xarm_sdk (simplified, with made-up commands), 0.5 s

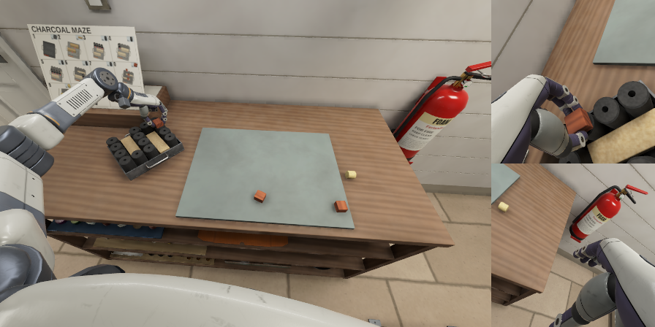R 360 -517 262, 0 0 -100, 100 0 0, 96, tips 15 -12 123, 21 106 124, 4 106 125, -13 107 122, -28 104 102. L 646 483 93, 0 0 -100, -81 59 0, 25, tips 15 -25 124, 24 -65 126, 7 -65 126, -10 -43 56, -22 -42 51. Base. Head 12 52. Camera 123 15 601, 60 13 -79, 21 -98 0
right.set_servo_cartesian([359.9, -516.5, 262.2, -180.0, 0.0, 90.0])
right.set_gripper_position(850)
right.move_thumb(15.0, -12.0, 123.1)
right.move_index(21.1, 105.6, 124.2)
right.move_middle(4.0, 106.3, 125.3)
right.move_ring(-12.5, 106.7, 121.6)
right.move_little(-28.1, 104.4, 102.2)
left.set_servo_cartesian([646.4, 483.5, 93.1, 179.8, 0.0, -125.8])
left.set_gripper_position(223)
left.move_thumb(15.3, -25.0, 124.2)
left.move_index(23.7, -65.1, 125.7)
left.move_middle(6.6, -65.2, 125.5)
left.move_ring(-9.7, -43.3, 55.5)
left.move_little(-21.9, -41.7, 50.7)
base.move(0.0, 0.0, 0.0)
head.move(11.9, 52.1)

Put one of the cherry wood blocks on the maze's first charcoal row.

left.set_servo_cartesian([642.1, 474.4, 109.6, 179.7, 0.1, -125.8])
left.set_gripper_position(504)
left.move_thumb(15.2, -7.5, 123.4)
left.move_index(23.8, -84.2, 124.9)
left.move_middle(6.7, -84.3, 124.7)
left.move_ring(-9.7, -39.3, 59.5)
left.move_little(-21.0, -38.7, 53.7)
base.move(0.0, 0.1, 0.0)
